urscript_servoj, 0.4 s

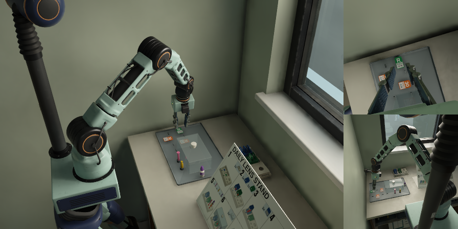R joints -17 50 22 95 -11 31 132, 472 354 70, 0 22 -98, 100 -2 0, 37. Torso joints 385. Base. Camera 63 -978 1110, 22 79 -58, 96 -29 -4
servoj([-0.3049, 0.8681, 0.3867, 1.6543, -0.1975, 0.5464, 2.3018])
rq_move(187)
set_torso([0.385])
set_base([0.000, 0.000, 0.0000])

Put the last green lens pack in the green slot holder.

servoj([-0.3396, 0.9167, 0.3658, 1.6303, -0.2126, 0.5265, 2.2954])
